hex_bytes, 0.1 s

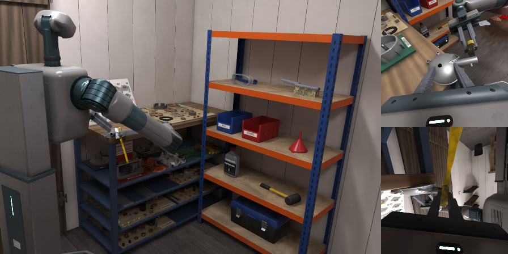R -377 567 1773, -99 12 -10, 7 -26 -96, 21. L -467 565 1864, 75 65 11, 14 0 -99, 58. Base. Camera 1470, 1 28 96, 100 -4 0

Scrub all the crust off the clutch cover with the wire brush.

8327FA80D7FE7167F7FF58008008008008008008CE800800800
